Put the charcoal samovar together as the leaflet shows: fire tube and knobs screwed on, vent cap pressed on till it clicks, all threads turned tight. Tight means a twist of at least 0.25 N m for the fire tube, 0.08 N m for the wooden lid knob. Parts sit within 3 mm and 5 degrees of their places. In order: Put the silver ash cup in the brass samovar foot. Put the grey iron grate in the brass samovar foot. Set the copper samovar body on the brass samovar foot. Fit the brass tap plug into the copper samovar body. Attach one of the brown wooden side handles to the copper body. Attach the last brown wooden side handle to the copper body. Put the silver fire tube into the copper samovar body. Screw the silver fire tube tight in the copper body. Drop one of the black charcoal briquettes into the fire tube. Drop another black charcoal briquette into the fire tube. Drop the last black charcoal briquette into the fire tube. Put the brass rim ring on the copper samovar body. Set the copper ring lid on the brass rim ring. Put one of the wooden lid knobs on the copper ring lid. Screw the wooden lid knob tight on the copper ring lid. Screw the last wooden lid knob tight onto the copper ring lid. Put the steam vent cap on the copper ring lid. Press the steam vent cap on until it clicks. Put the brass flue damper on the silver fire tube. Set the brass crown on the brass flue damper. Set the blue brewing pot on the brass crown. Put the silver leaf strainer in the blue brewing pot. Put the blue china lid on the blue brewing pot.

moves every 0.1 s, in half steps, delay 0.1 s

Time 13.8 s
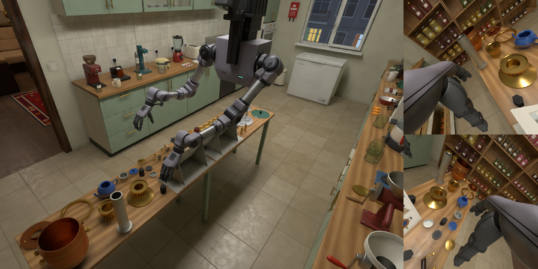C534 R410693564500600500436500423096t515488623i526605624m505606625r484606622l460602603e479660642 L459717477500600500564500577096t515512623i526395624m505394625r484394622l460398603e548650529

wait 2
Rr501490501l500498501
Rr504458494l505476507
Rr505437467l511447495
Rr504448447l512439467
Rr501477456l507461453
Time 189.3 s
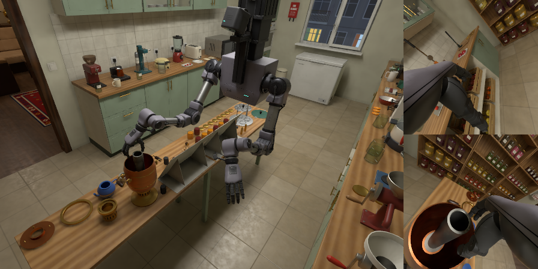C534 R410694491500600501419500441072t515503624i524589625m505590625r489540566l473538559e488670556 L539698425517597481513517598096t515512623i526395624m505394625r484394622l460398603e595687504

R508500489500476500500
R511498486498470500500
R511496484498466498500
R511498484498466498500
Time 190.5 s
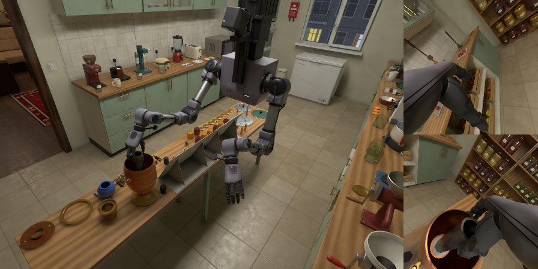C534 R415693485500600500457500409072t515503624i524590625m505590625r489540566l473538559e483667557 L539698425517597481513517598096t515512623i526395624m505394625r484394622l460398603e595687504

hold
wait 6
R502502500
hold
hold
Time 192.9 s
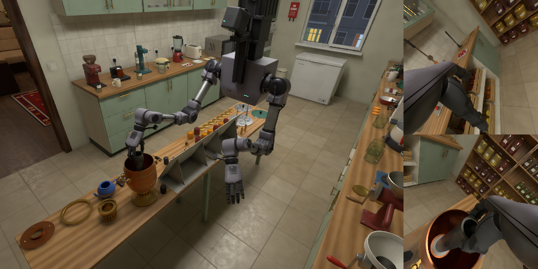C534 R416693485500600500458500409048t515515624i523577625m505578625r489540565l473538558e483667557 L539698425517597481513517598096t515512623i526395624m505394625r484394622l460398603e595687504

Rt505546484i498475494m500476492r500500497l500500498
Rt505545483m500475492r500500497l500500498
Rl500500498
Rm500476492r500500497l500500498
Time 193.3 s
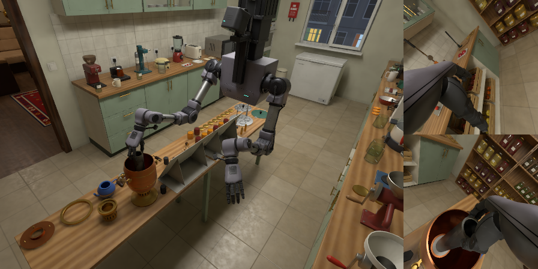C534 R416693485500600500458500409046t515516624i523577625m505578625r489540561l473538556e483667557 L539698425517597481513517598096t515512623i526395624m505394625r484394622l460398603e595687504

hold
Rr500501497l500501498
hold
hold
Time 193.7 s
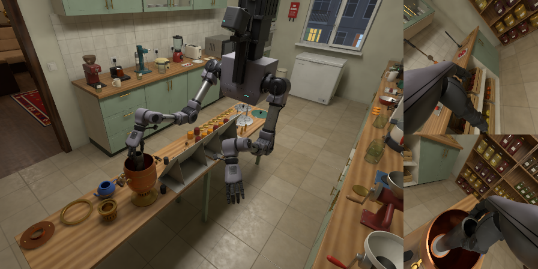C534 R416693485500600500458500409046t515516624i523577625m505578625r488541557l473539553e483667557 L539698425517597481513517598096t515512623i526395624m505394625r484394622l460398603e595687504

R498500500500456500500t505545483r500501499l500501498
R500500500500410500500
R500500500500394498500
R502500500498398498500
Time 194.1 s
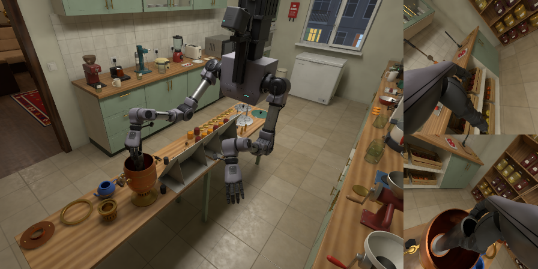C534 R415693485500600501508501400045t522517624i523577625m505577625r488542556l472540551e472659557 L539698425517597481513517598096t515512623i526395624m505394625r484394622l460398603e595687504

R504500501498432498500t496545483r500501499
R502500502498474500500
R500500500t497545483
hold
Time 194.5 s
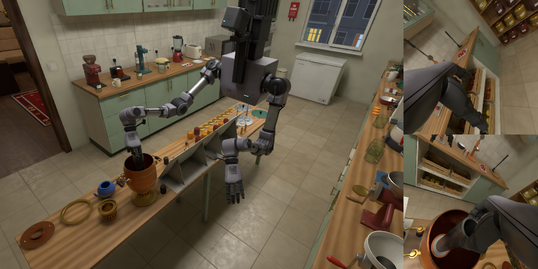C534 R416693486500600500538500407045t517517624i523576625m505578625r488543556l472540551e467652555 L539698425517597481513517598096t515512623i526395624m505394625r484394622l460398603e595687504

R498500498500506500500
R496500497500530500500t501542485i498478494m500477493
R497500495500556500500t501541486m500478493
R496500497500568500500t502540487i499479495
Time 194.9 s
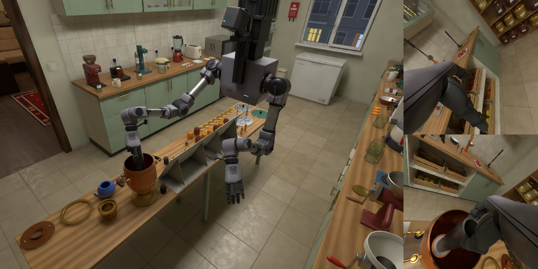C534 R416693486501600501518500402046t514516624i523576625m505578625r488543555l472540551e471658557 L539698425517597481513517598096t515512623i526395624m505394625r484394622l460398603e595687504

R494500497500570500500t502540487i499480495
R494500499500570502500m500479493
R496500501500572502500
R495500503500572500500t506539488i499481496m500478494
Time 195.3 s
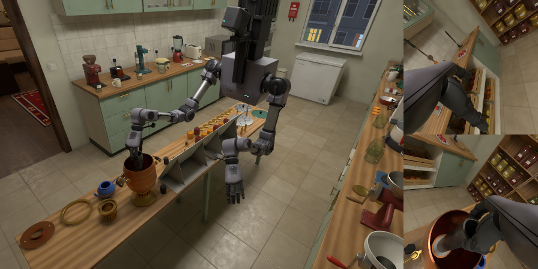C534 R416693485501600500474500404046t510517624i523575625m505579625r488543555l472540551e478665558 L539698425517597481513517598096t515512623i526395624m505394625r484394622l460398603e595687504

R493500505500574500500
R495500505502574502500t512537489m500476493
R500500502500494500500t514537489
hold
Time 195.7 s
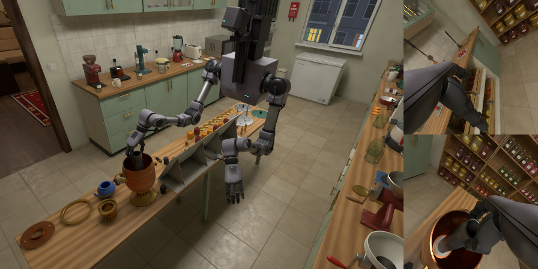C534 R415693485500600499441500419046t510517624i523576626m505580626r488543555l472540551e486668556 L539698425517597480513517598096t515512623i526395624m505394625r484394622l460398603e595687504

hold
hold
hold
R504502499
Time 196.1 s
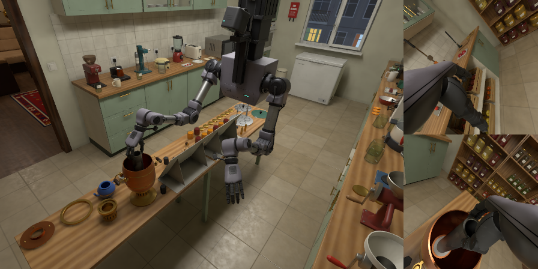C534 R415693485501600499446500416046t514517624i523576626m505579626r488543555l472540551e485668556 L538698425517597481513517598096t515512623i526395624m505394625r484394622l460398603e595687504

R502500500t507543485i498477494m500475492
R502498500t507544483i498476493m500474491
R502496498t507545483
R502494498
R502492498
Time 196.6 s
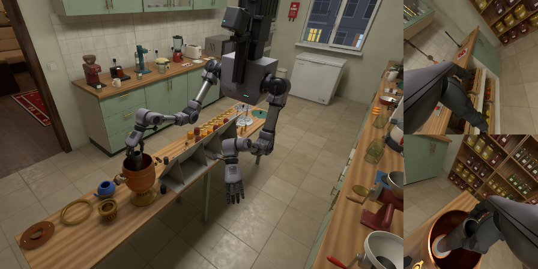C534 R415693485501600499446500416045t515517624i523576626m505579626r488543555l472540551e484668556 L539698425517597481513517598096t515512623i526395624m505394625r484394622l460398603e595687504

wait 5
R500490498
R498488498
R498486498500496500500
R498486498500490500500
R498488498498488500500
R498488498498488500500
